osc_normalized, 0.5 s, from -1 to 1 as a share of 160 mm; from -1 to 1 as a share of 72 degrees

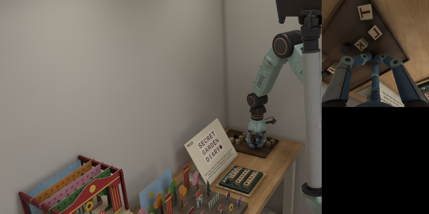R 452 31 26, 0 0 -100, -76 65 0, 14, tips 0 -18 146, 6 3 146, -17 10 146. Base. Camera -822 1017 943, 86 -33 -39, -40 -91 -10

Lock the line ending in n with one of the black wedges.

[-0.051, 0.063, 0.194, 0.000, -0.001, -0.042, 1.00, 0.000, 0.000, 0.000, 0.000, 0.000, 0.000, 0.000, 0.000, 0.000, 0.000, 0.000, 0.000]
